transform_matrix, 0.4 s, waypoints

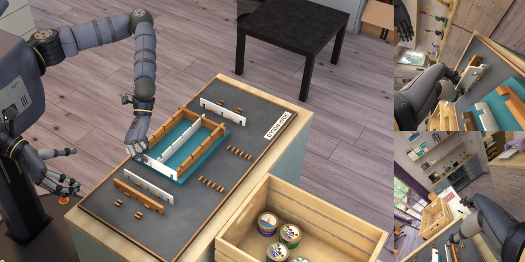R 517 -139 324, 63 66 -41, 71 -71 -6, 96, tips 15 -12 123, 21 106 124, 4 106 125, -13 107 122, -28 104 102. L 520 134 112, 48 -10 -87, 9 99 -6, 0, tips 15 -38 124, 24 -53 125, 6 -53 125, -10 -42 57, -22 -41 51. Camera 1234 -667 1273, -38 60 -70, 85 53 -1
right matrix: 0.324 0.706 0.630 0.517 0.252 -0.706 0.662 -0.139 0.912 -0.056 -0.406 0.324; gripper: 0.096; thumb: 0.015 -0.012 0.123; index: 0.021 0.106 0.124; middle: 0.004 0.106 0.125; ring: -0.013 0.107 0.122; little: -0.028 0.104 0.102
left matrix: -0.874 0.088 0.479 0.520 0.047 0.994 -0.095 0.134 -0.484 -0.061 -0.873 0.112; gripper: 0.000; thumb: 0.015 -0.038 0.124; index: 0.024 -0.053 0.125; middle: 0.006 -0.053 0.125; ring: -0.010 -0.042 0.057; little: -0.022 -0.041 0.051

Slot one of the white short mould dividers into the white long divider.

right matrix: 0.324 0.706 0.630 0.517 0.252 -0.706 0.661 -0.139 0.912 -0.055 -0.407 0.325
left matrix: -0.875 0.089 0.477 0.517 0.050 0.994 -0.093 0.232 -0.482 -0.058 -0.874 0.121; thumb: 0.016 -0.053 0.118; index: 0.022 -0.046 0.122; middle: 0.006 -0.045 0.121; ring: -0.010 -0.043 0.056; little: -0.021 -0.041 0.051
